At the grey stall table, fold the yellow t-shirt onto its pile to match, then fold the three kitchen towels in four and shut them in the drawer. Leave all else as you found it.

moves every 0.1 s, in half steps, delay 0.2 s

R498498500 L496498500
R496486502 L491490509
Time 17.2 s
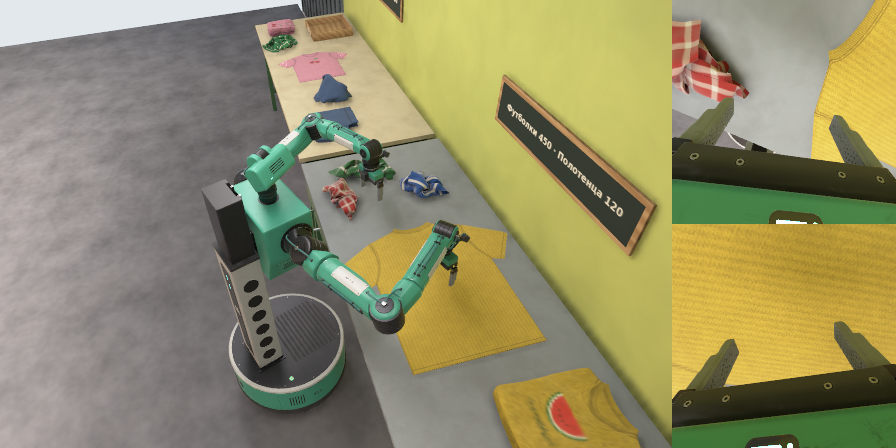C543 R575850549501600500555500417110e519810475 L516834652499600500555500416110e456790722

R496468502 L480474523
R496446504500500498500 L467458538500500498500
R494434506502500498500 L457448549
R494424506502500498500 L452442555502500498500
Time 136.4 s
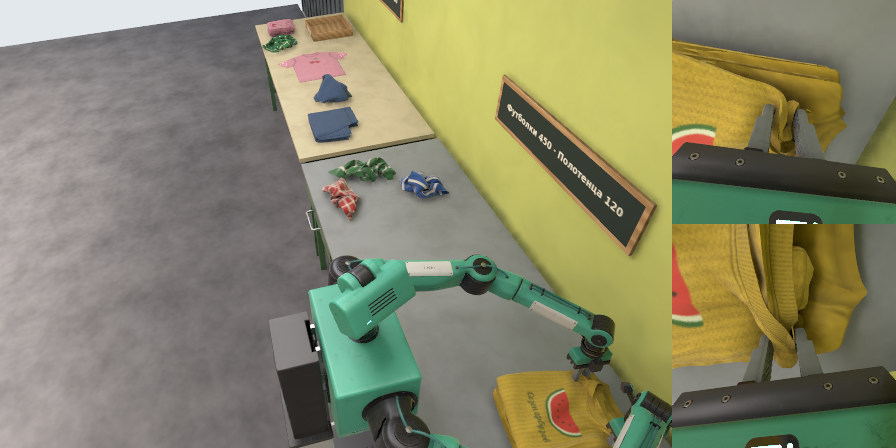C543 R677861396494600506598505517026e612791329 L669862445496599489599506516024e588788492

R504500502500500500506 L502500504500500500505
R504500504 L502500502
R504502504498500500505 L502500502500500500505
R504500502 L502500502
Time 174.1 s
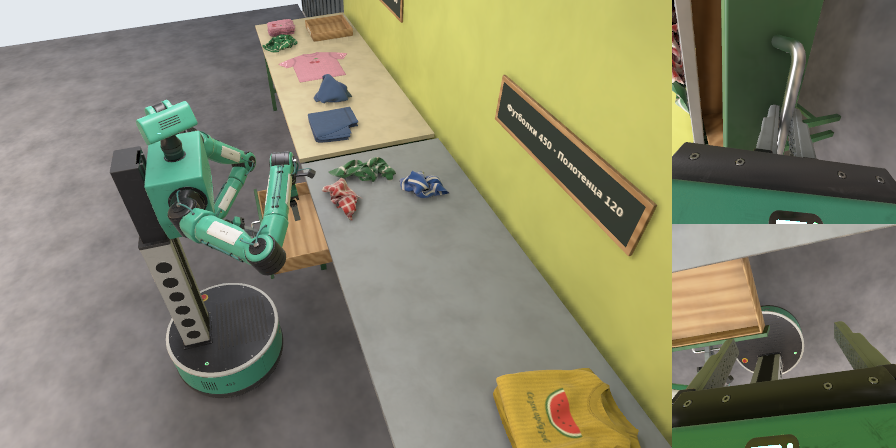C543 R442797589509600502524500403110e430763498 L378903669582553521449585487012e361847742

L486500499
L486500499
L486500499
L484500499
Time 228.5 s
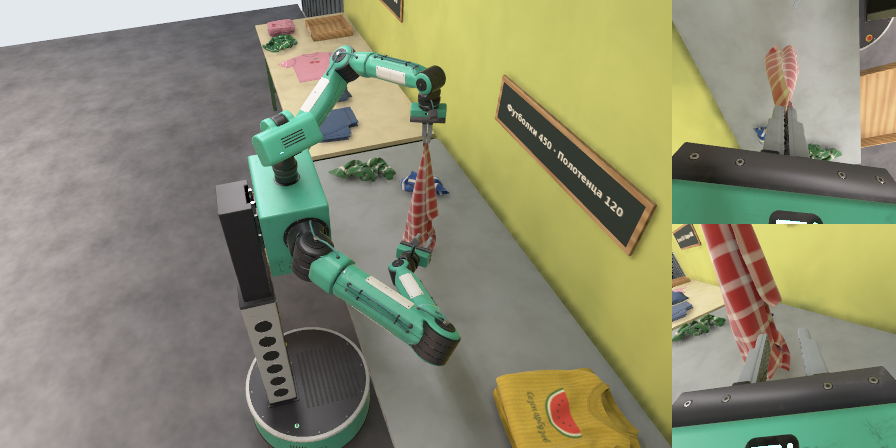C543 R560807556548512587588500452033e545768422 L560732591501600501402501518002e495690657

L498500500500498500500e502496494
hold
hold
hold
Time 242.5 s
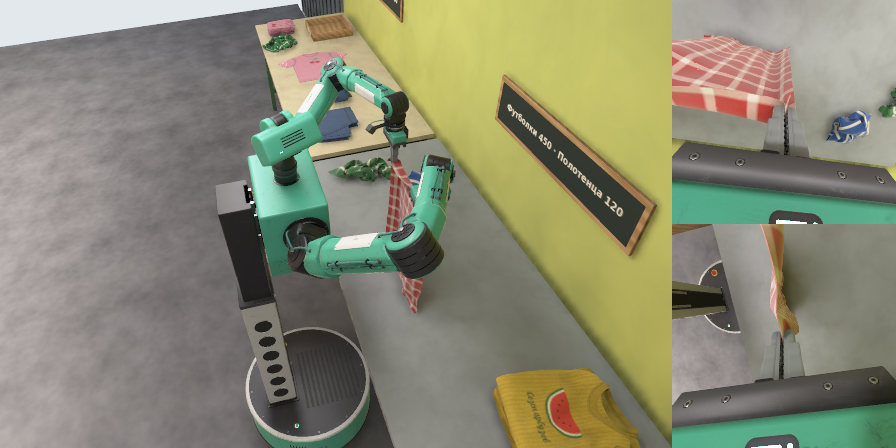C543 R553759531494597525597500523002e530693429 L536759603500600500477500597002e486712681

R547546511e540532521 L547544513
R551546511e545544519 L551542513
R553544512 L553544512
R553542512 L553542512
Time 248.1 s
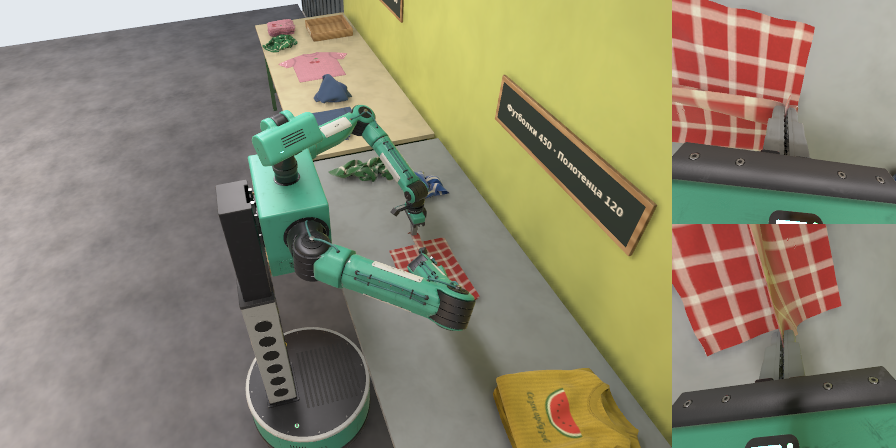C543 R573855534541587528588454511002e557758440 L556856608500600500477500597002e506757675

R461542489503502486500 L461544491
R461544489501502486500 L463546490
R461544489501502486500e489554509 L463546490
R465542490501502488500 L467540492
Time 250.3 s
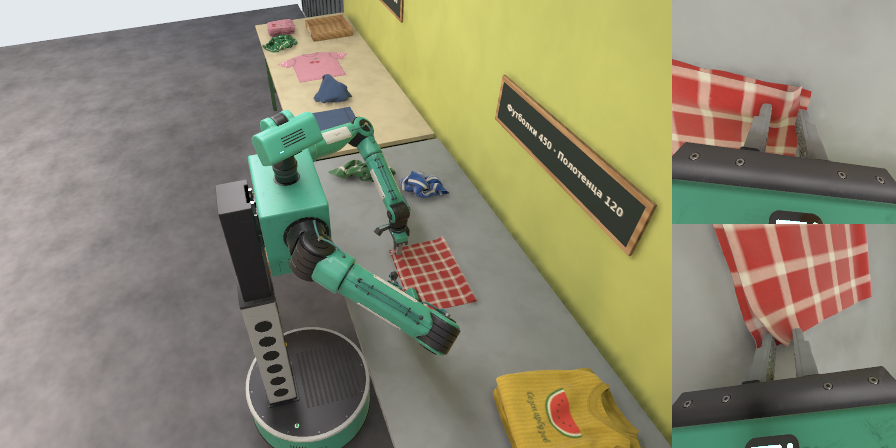C543 R556875529560575527577437507020e550785440 L540876605500600501476499597028e504770674

R469488492500500502500e500498498 L494492506
R470486494498502504500 L498472504500492500500e499478508
R476484496496504506503 L500450502500484500500
R476482496495504510500 L504436502500478500500
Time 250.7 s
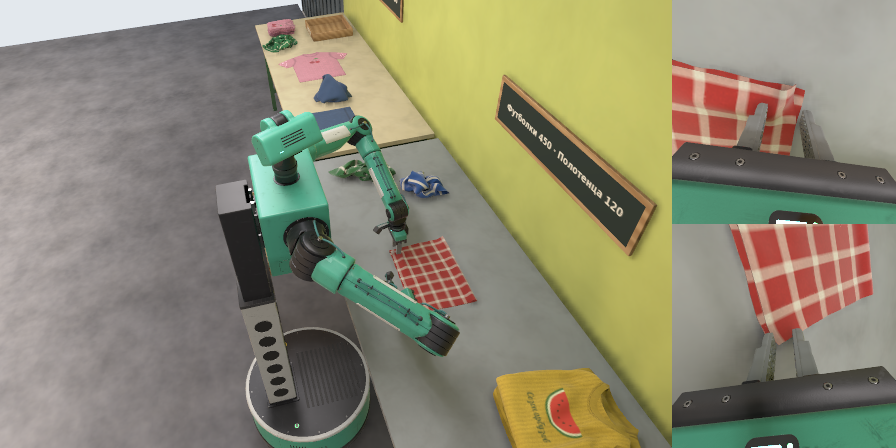C543 R552873528559576527578437507020e550786439 L540875607500600500476500597038e503770676

R474480496493506513500 L506438500500472500500
R474478496493508515500 L514454501500466500500
R474478498495510514500 L522472502500464500500
R480482499497514514500 L528482504498464500500
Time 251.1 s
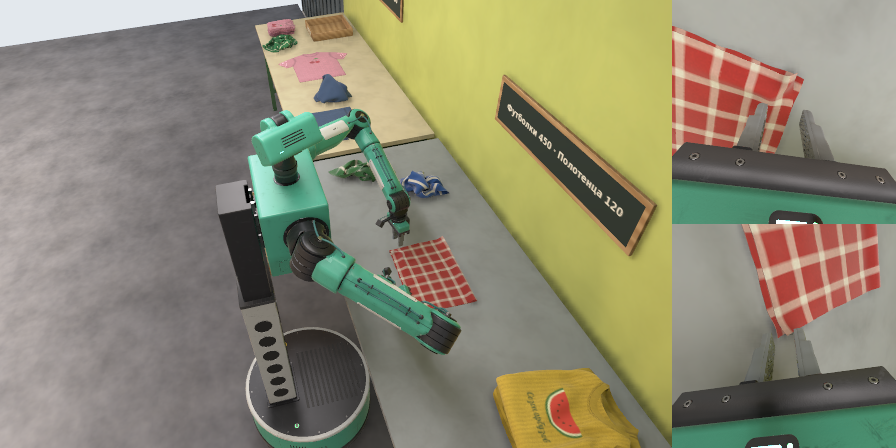C543 R547869527554581522582444506023e551784439 L541863607500600500459500591038e502764678

R486482501499516512503 L530484504498464500503
R490484503499516512500 L528486504500464500500
R492486505501516512500 L526486504500462500500
R494486504501516512500e507492510 L526488504500462500500e511496491
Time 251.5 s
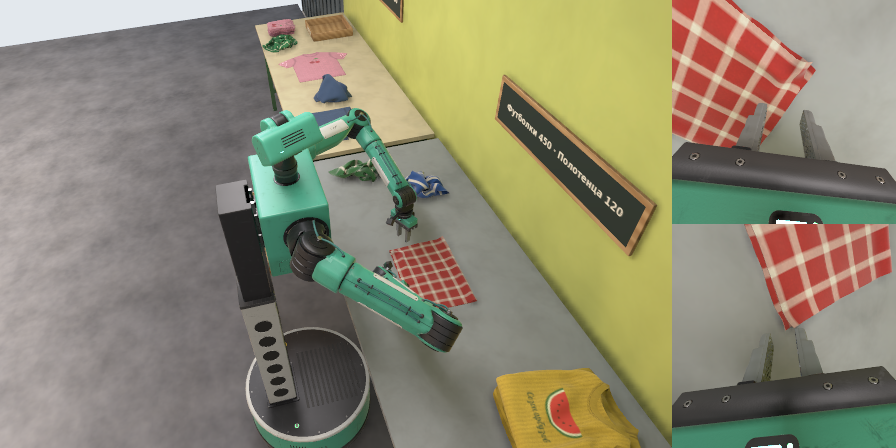C543 R543866527548587516588452498026e552783440 L547859608500600500437500577041e502763678

R494486502501518512504e507492510 L528488504500464500500
R494486502499518510500 L530486504500464500500
R492486503499516510500 L528486504500464500500
R492486505501516512500 L526486504500464500500
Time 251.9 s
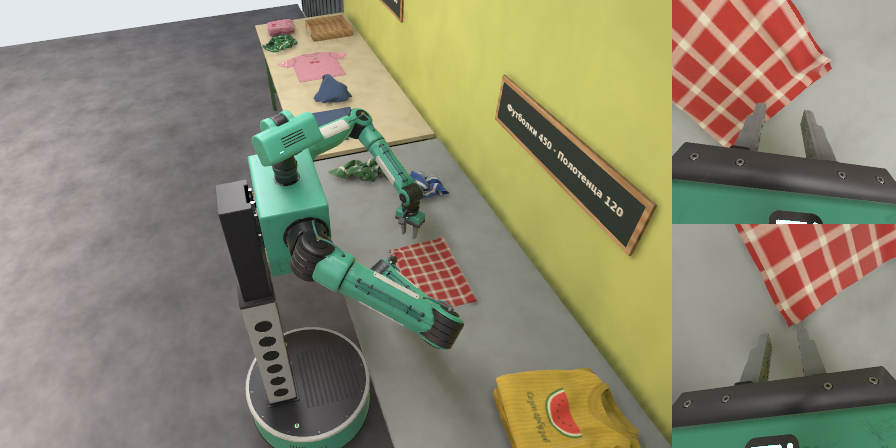C543 R542863528541590511591460487030e553782442 L553857608500600500418500558041e503762677

R492486505501516512503 L526486502500462500500
R494486502501516512500 L528486502500462498500
R494484504501516510500 L528486504500464498503
R494486504499518510500 L526486504500464500500
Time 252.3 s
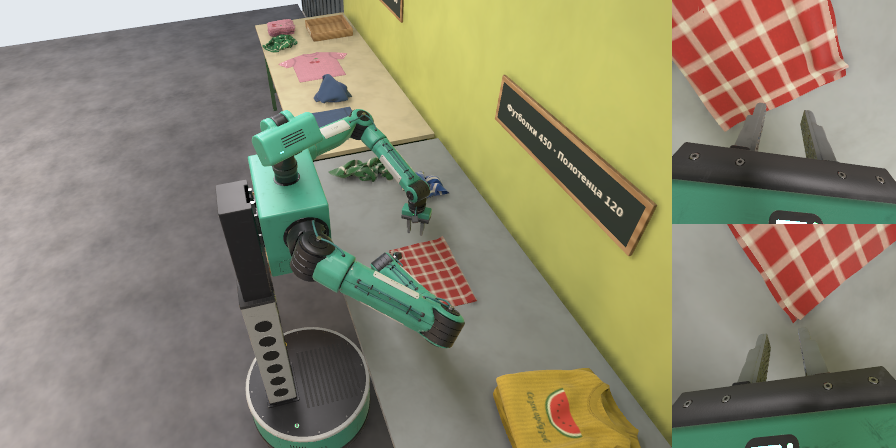C543 R541860529535594506592468477033e553782443 L559854609500600500406500534041e505763675

R492486505499518512504 L526486504500464500500
R492486505501516512500 L528486504500464500500e513498487
R494486504501516512500 L528486504500462500500e517492485
R494488506499516512500 L528486500500462500500e513496487
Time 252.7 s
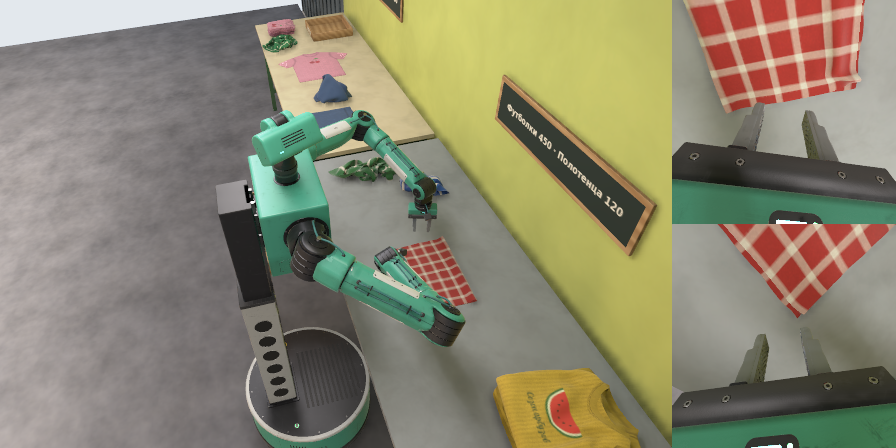C543 R540858530527596502590475465037e554781444 L566852610500600500400500508044e506763674

R495488508499516510500 L526492498500464500500e517504483
R495490512503518508500 L526496496502464500500
R497494516502520506503 L524498492502464500500
R499496520502520506500 L523498488502464500500
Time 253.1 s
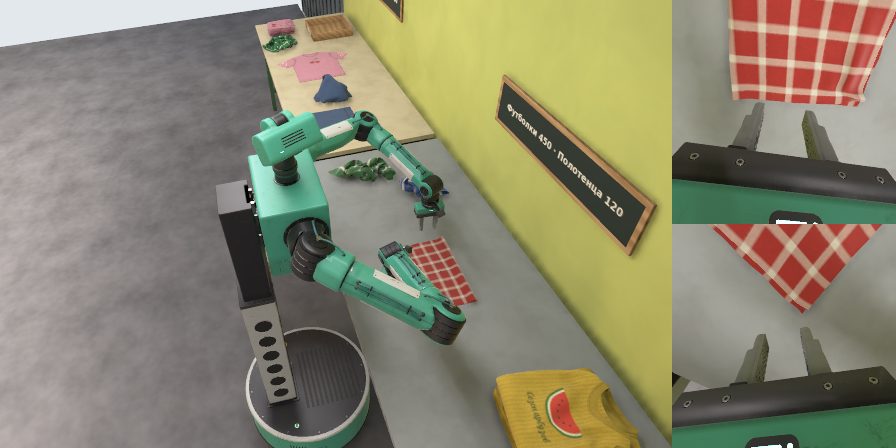C543 R539855531520598500587482455037e554781445 L572850610499600500402499482044e509762671

R499498522504518504500 L521502489502464502500
R501498522504518504500e503504518 L521502489502462502500
R502498524504518504500 L523500488502462500500
R502498524504520504500 L523500488502462500500
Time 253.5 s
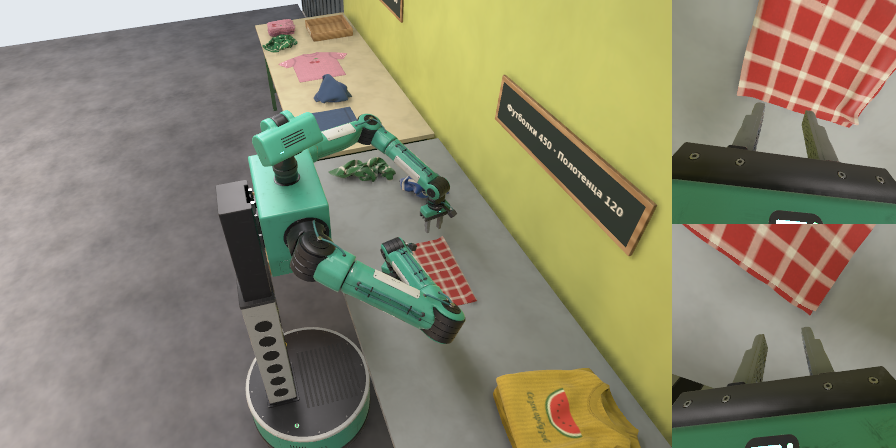C543 R539855536516599500581487443040e555783448 L577851608498600502410499456044e512763667

R500500524504520506503 L521502489500464502500
R502498524502520506500 L521502489500464502500
R502498524502520504500 L523502488502464500503
R500498524504518504500 L523500488502464500500e520502471
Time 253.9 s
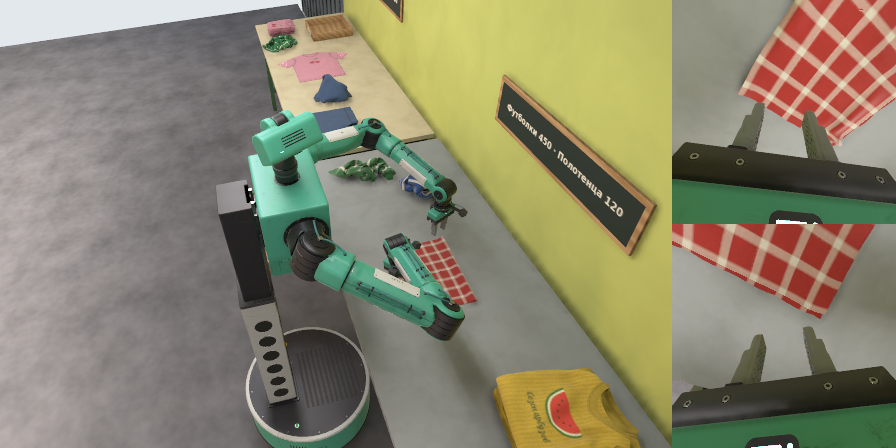C543 R540855541513599501572491431043e555785451 L582851606496600502425499434044e516765662

R500498524504518504500 L523500488502464500500
R502498524504520504500 L523500488502462502500
R502500524502520504503 L521502487502462502500
R500500524502518504500 L521500489502464500500
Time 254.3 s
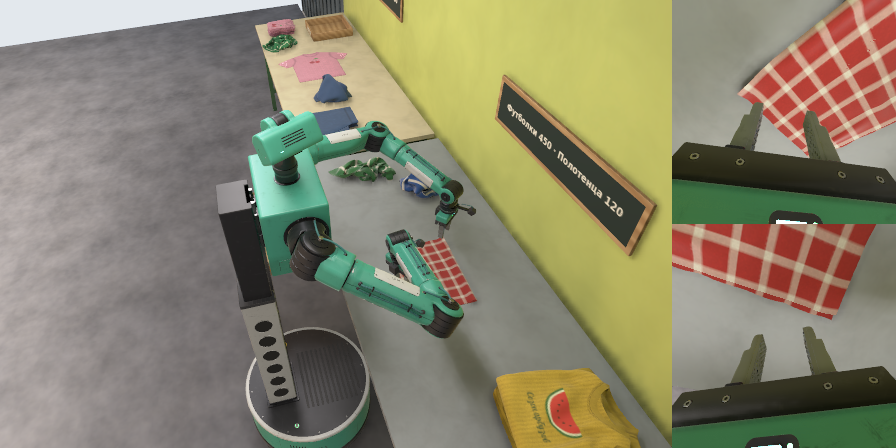C543 R541855546510600502562495422043e555787455 L587852603495600503445500416047e520766657

R500500526504518504500 L521502485502464500500
R502504528504520504500 L516508477500464502500
R504508532502520502500 L512514465500464502500
R506510536502520502500 L509518459500464502500e517518457
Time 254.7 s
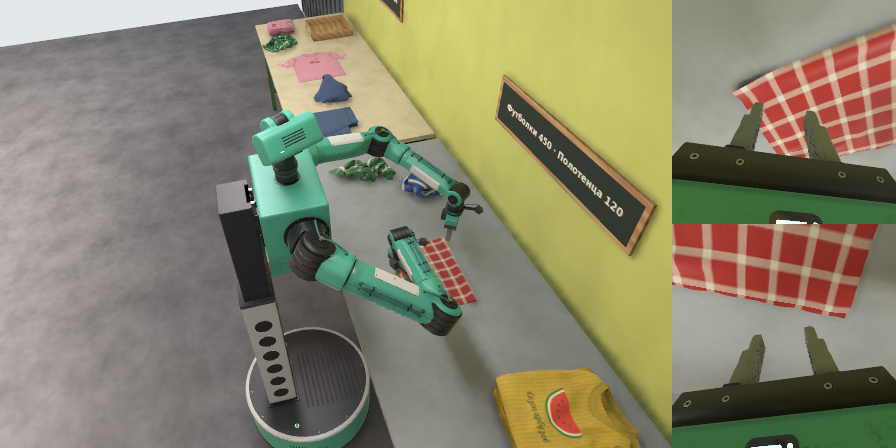C543 R542855551507600503551499414046e555790459 L592853600493600502469500405047e523768651

R507514540502520500500e503512540 L509520453500462502500e519516453
R507516542500520500500 L507522451500462502500e517520451
R507516542500520500500 L505524450500464502500e513524451
R507516538500518500500 L505520456500468500500e513520455
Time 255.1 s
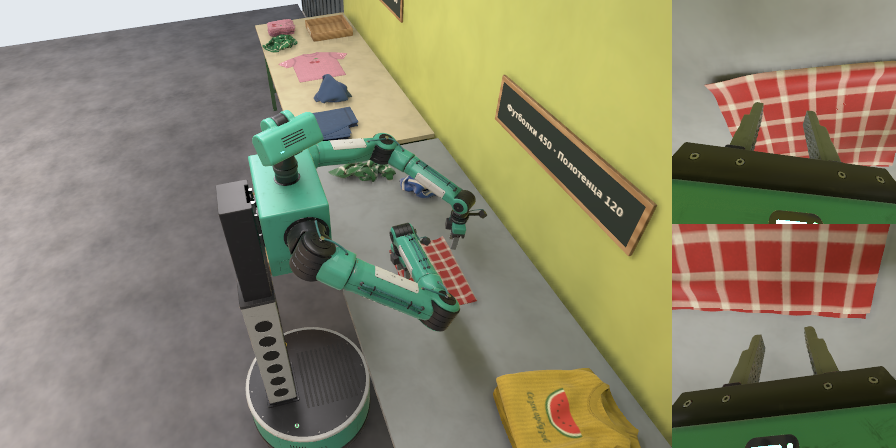C543 R543858559506600503538500407046e555793465 L594857591491600500496500400047e526771643

R506516534500516498500 L503518462500472500500
R504510528500512498500 L502512470500478500500
R501506520500508500500 L501508478500484500500
R501502510 L501504488500490500500
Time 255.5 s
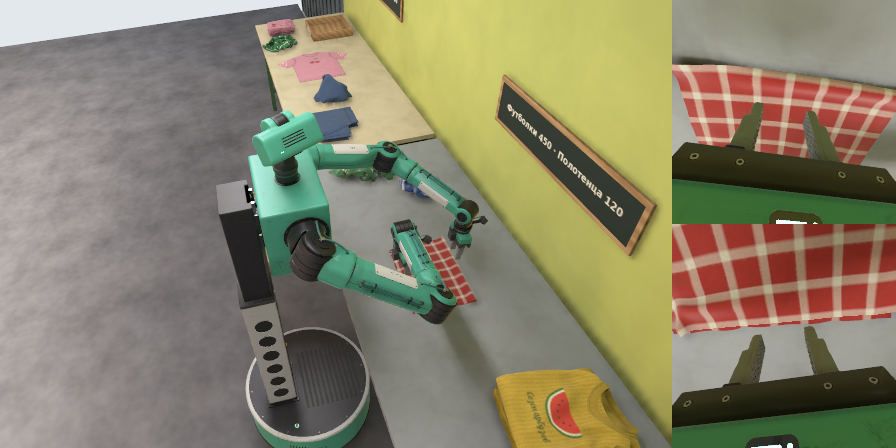C543 R545862566506600502526500403046e555796473 L596862583490599499518500402047e528775634

L498500496
hold
R498498500
hold
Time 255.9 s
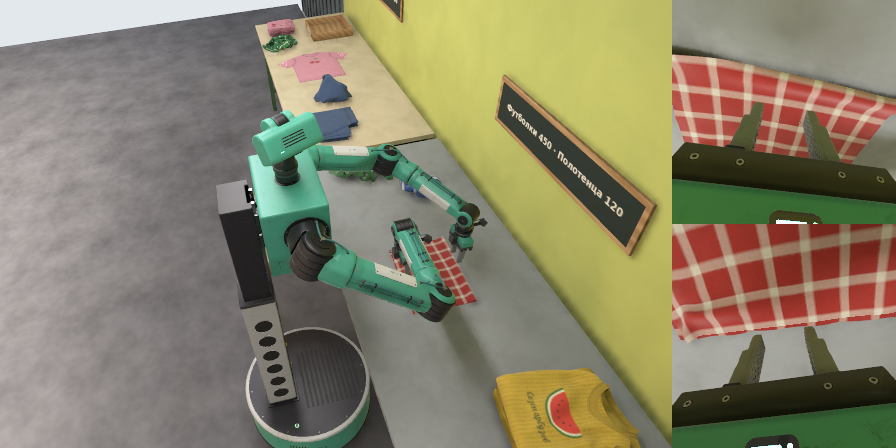C543 R545862568506600501524500403046e554798476 L596863580490599498524501403047e529776632

hold
R496518500502502498500 L500518502
R492536499502502496500 L500536502
R490546499500500496500 L500548502
R490544499500500496500 L502546500498502500500
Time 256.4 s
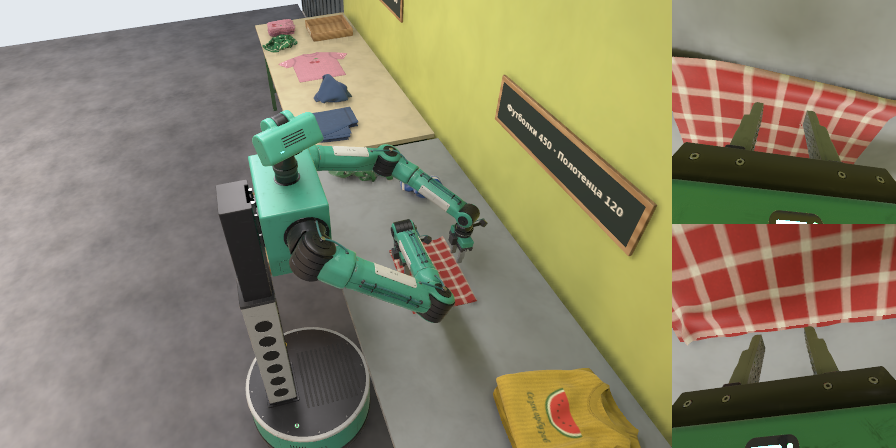C543 R545865568507600502523500403046e554798476 L596865581490599498524501403047e529777631

R490546499502500496500 L500546502
R492542499502500496500 L500542502
R494526498 L500524500
L498508500
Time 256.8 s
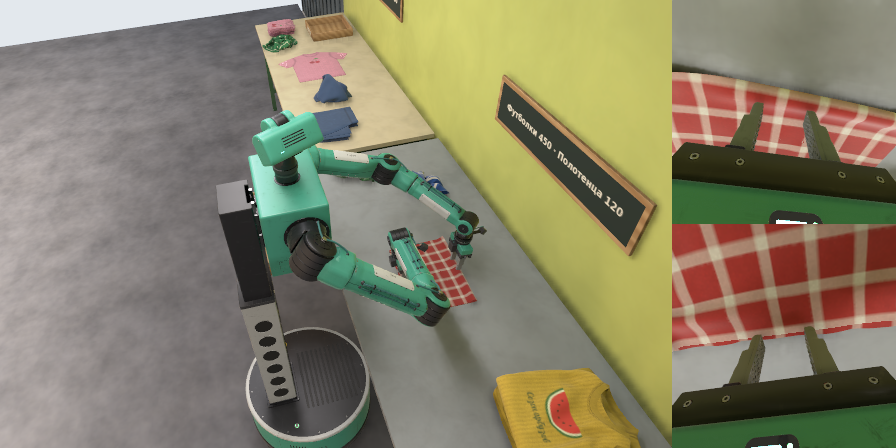C543 R544875568510599502523500403046e551803476 L597875581489599497523500403047e528783627

hold
hold
hold
hold
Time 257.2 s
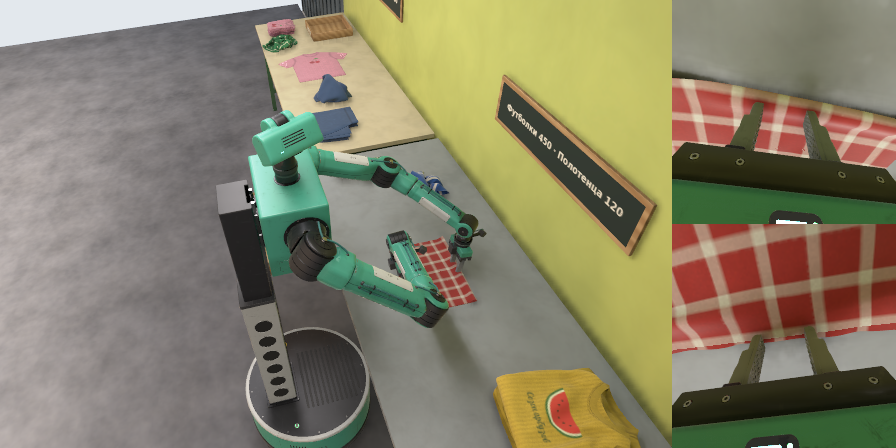C543 R543877568511599502523500403046e550805476 L597877581489599497523500403047e528786625

L498496500
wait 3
R498500500 L496498500
R498502500 L496502500
R498504500 L496504500
R500506500 L496506500
R500506500 L496506500
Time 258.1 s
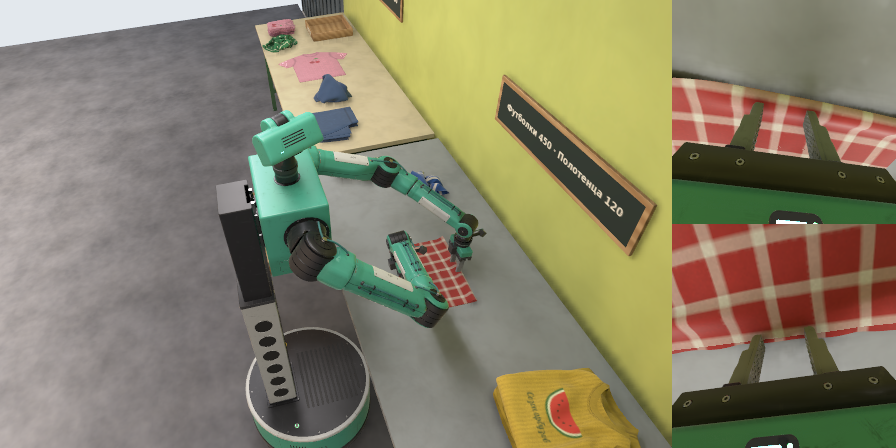C543 R543877568511599502523500403046e550805476 L597877581490599497523500403047e528786625

R498506500 L496506500
R498504500 L498506498
R498506500 L498506498
L496506500
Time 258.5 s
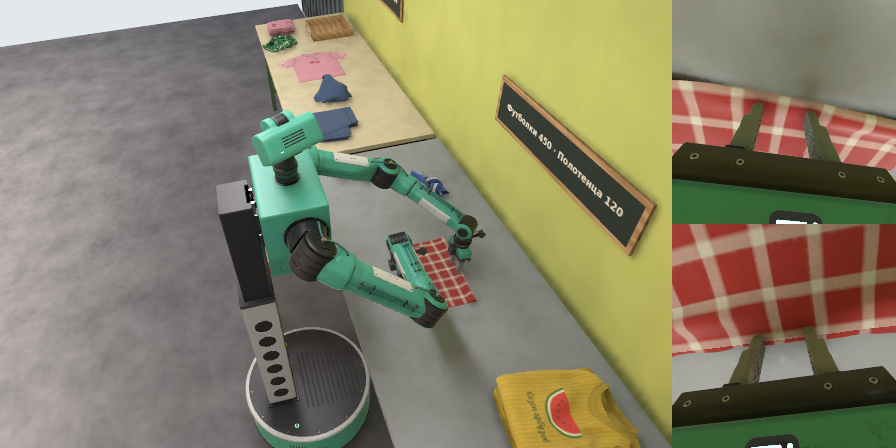C543 R544878568510599502523500403046e550806476 L597879581489599497523500403047e527787624

L496506500
R498504500500500500495 L496506500500500500495
hold
hold
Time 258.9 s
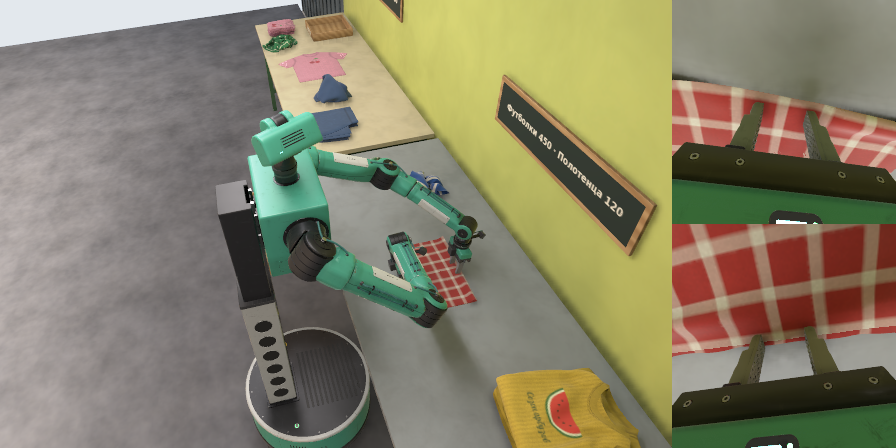C543 R544878568511599502523500403046e550806477 L597880581490599497523500403047e527787623

L496506500500500500497
hold
L496504500
R500506500500500500495 L496504500500500500497
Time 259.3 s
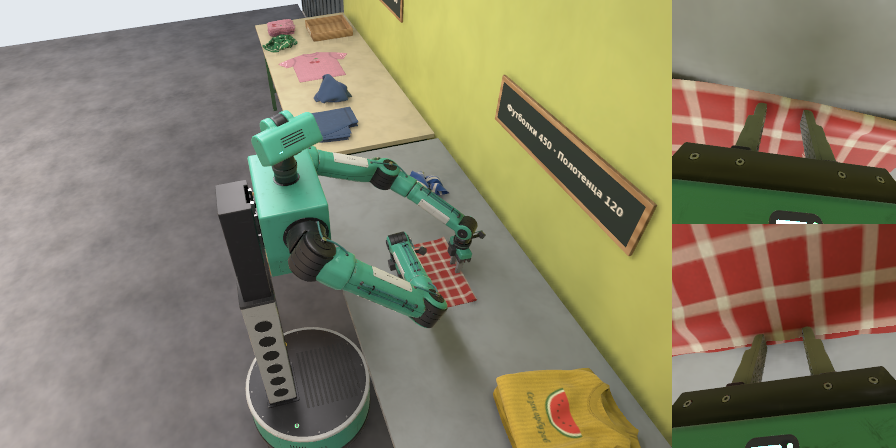C543 R544878568511599502523500403041e550806477 L597880581490599498523500403039e527787623

hold
R498504500 L496506500498500500497
hold
R498504498500500500494 L496504500500500502497
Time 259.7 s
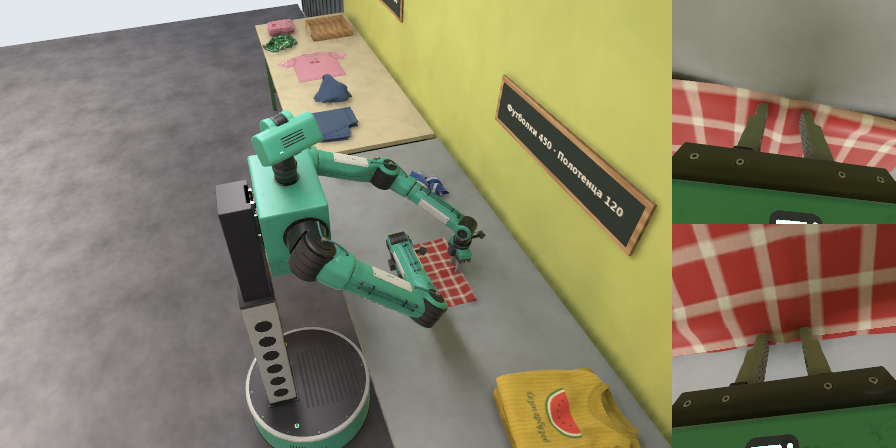C543 R544878568511599502523500403037e550806477 L597880581490600498523500403037e527787624

hold
L496506500500500500497
hold
R500506498500500500495 L496504502500500500497
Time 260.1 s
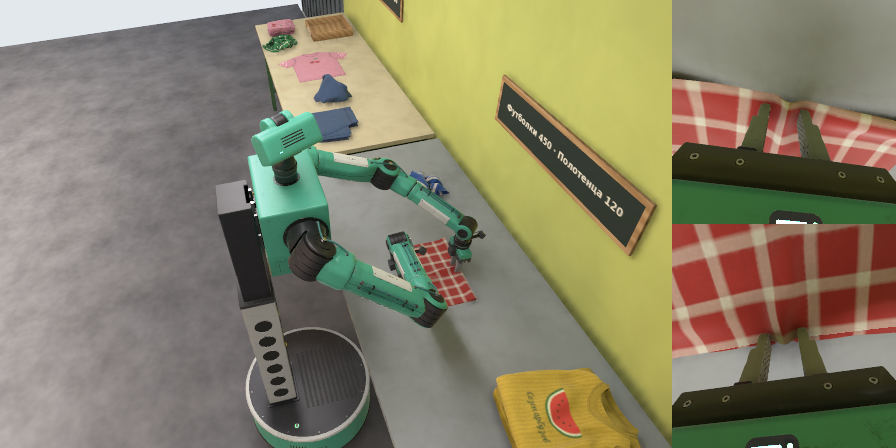C543 R544878568511599502523500403031e550806477 L597880581490599498523500403032e527787623

hold
L496504500500500500497
R500504500 L496506500
R498504500500500500495 L496506500500500502497
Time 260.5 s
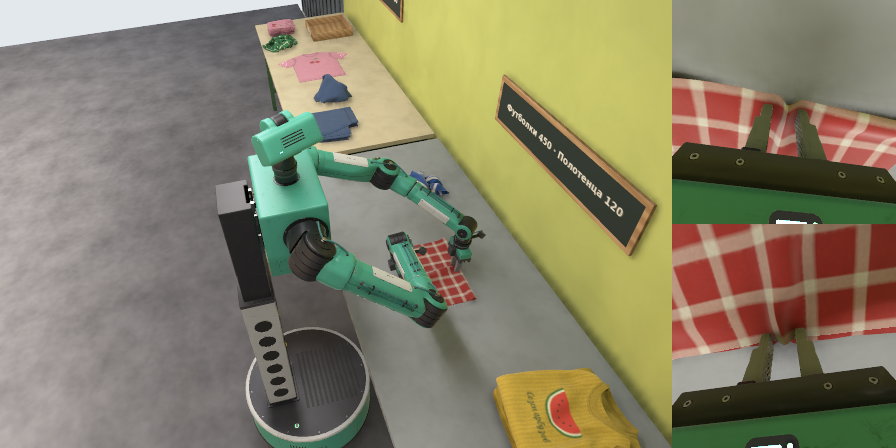C543 R544878568511599502523500403026e550806477 L597880581490600498523500403027e527787624

hold
R498506498500500500497 L496506500500500500497
hold
R500504498500500500497 L496504500498500500497
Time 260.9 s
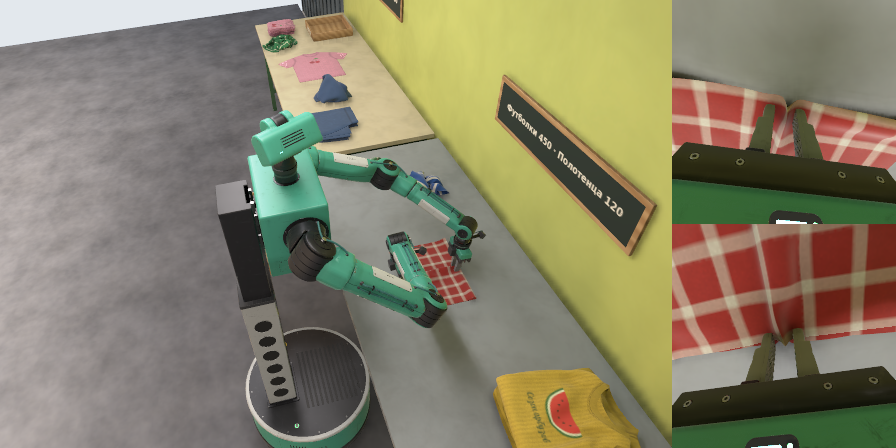C543 R544878568511599502523500403021e550806477 L597880581490599498523500403021e527787623

hold
L496506500500500502497
hold
hold
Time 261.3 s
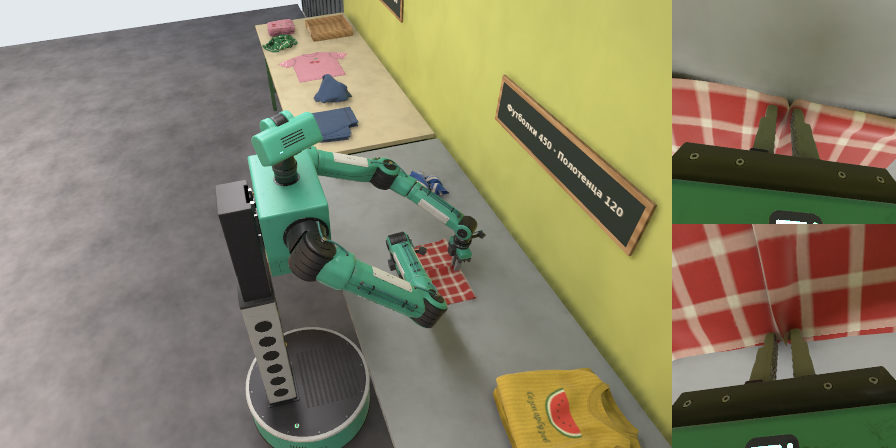C543 R544878568511599503523500403016e550806477 L597880581490599497523499403016e527787624

R498506500
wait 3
L496504500
R500504498
hold
L494506500
hold
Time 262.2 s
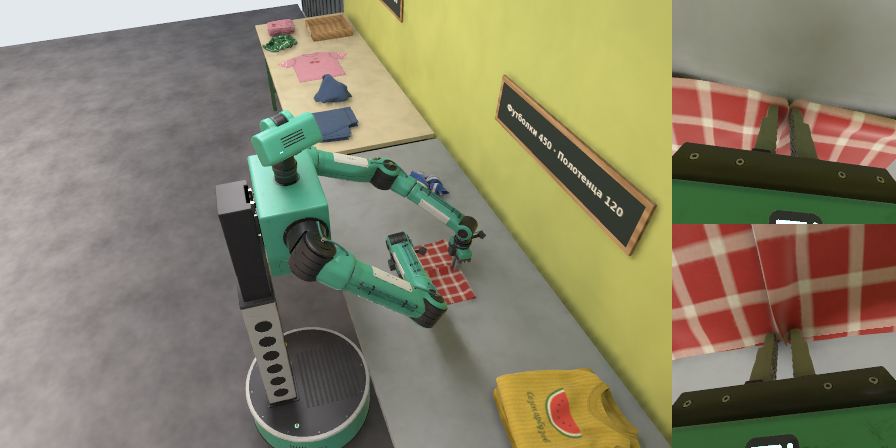C543 R544878568511599503523500403016e550806477 L597880581490599498523500403014e527787623

L496504500
R498506500
L496506500
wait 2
R500504498
hold
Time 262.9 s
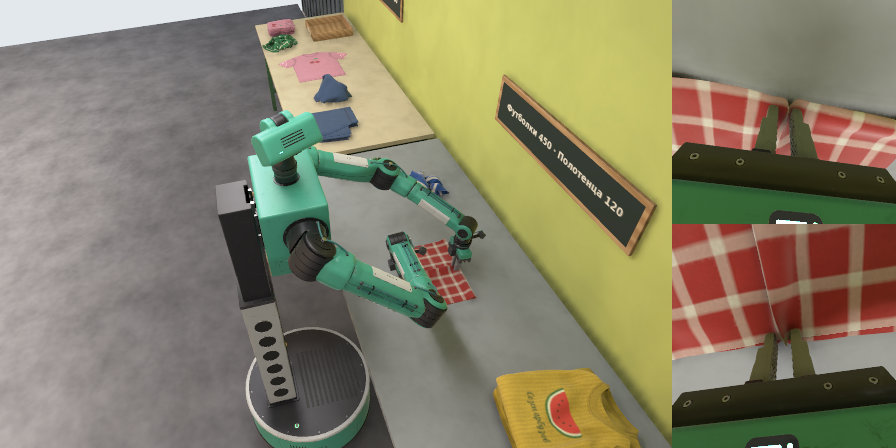C543 R544878568511599503523500403016e549806477 L597880581490599498523500403014e527787623

hold
R498506500 L496504500
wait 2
L494506500
R500504498
hold
L496504500
hold
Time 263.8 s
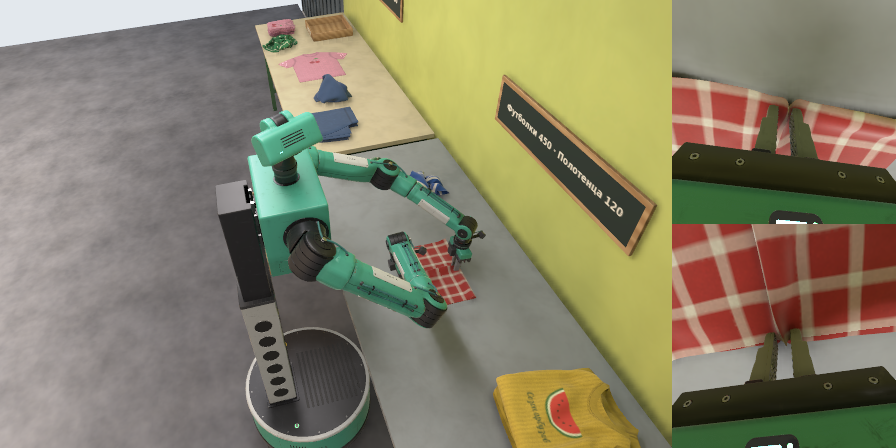C543 R544878568511599502523500403016e549806477 L597880581490599498523500403014e527787624

L496506500
R498506500
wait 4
R500504498
hold
L496504500
hold
R498506500
hold
L496506500
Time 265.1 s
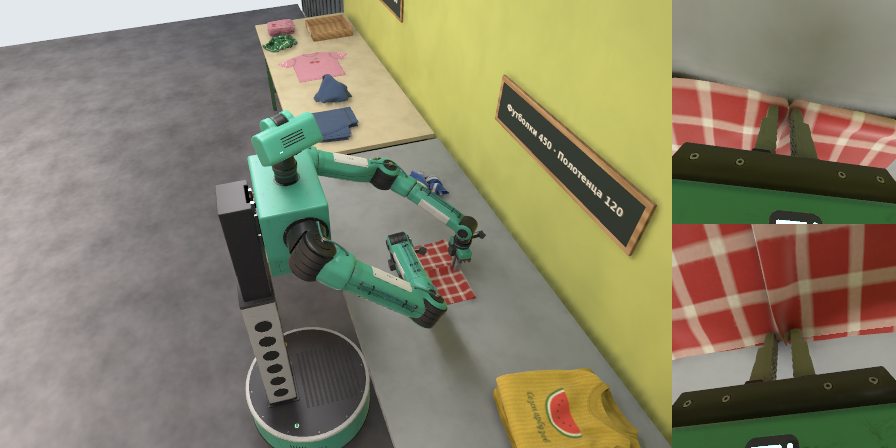C543 R544878568511599503523500403016e549806477 L597880581490599498523500403014e527787623

hold
R500504498
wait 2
R498506500
L496504500
hold
R500504498500500500495 L496506500500500500497
hold
R498506500500500500497
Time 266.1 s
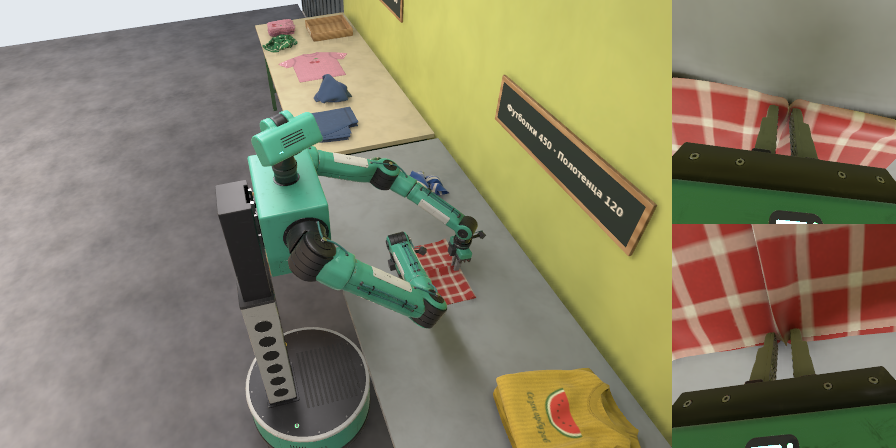C543 R544878568511599502523500403016e549806477 L597880581490599498523500403014e527787623

L496504500500500500497
R498504500500500500503
L496506500500500500503
R498506498500500500497 L494506500500500500497
